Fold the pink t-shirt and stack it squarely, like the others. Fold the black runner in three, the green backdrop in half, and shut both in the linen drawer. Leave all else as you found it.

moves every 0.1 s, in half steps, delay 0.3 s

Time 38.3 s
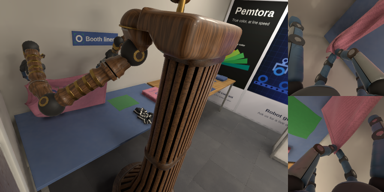C528 R432612587467588535440452564000t500491679i616500677m501511680r384500677e539513614 L323623488467587536573500568000t500508678i623500675m500489679r384500677e409602392

R537544466494500494500 L533540467494500494500
R537544466494500496500e494528502 L535542466494500494500
R535544466494500496500e494526502 L535542468494500496500
R537544466494500496500e491530499 L535542468496500495500
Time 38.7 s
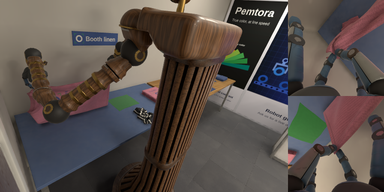C528 R440624578471590532438457566000t500491679i616500677m501511680r384500677e538521615 L330634480471590531573500568000t500508678i623500675m500489679r384500677e417609386

R537544466496500495500 L533542467495500493500
R537542466496500495500 L533542467494500494500
R536544464494500494500 L533542467494500496500e528514490
R535544466494500494500 L535542466494500496500e529514487
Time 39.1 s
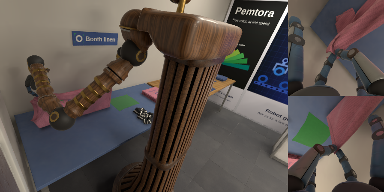C528 R446633572473592529438461567000t500491679i616500677m501510679r384500677e537525615 L337643474473592529573500568000t500508678i623500675m500489679r384500677e423614384

R537544466494500496500 L533540467494500496500
R537544466494500496500 L533542469494500494500
R537544466494500496500e492532496 L533542467494500494500
R535544466494500496500 L533544469494500494500
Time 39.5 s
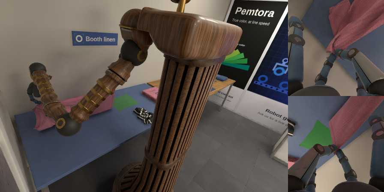C528 R455644563477594525436466569000t500491679i616500677m501510679r384500677e536535615 L344654465477594525573500568000t500508678i623500675m500489679r384500677e433620380

R534546464494500496500 L533544467494500496500
R535544466496500495500 L533542467494500496500e531512491
R537544466495500493500 L533542469494500494500e528510490
R537544466494500496500 L533542467494500494500e527512492
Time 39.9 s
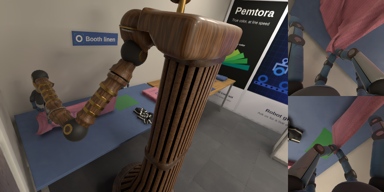C528 R461653556480596521435471570000t500491679i616500677m501510679r384500677e535541615 L350663459480596521573500568000t500508678i623500675m500489679r384500677e439624379

R535546466494500496500 L533544467496500495500e530514494
R535546466494500496500 L533542469494500496500
R535544466494500496500e494538489 L533542469494500494500
R537544466494500496500e494536489 L533542469494500494500
